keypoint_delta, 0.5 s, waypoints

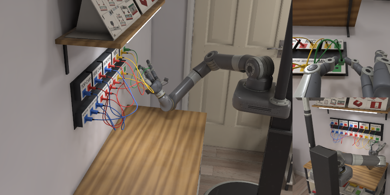R -25 755 2006, -62 -78 14, 19 2 98, 13, tips 0 -18 175, 30 107 171, 0 18 177, -30 95 177. Base. Camera 1852, 0 42 91, 100 -1 0

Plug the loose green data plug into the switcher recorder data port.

R483492482514493521511493496t500529484i500499500m500454472r500500500 B500500500
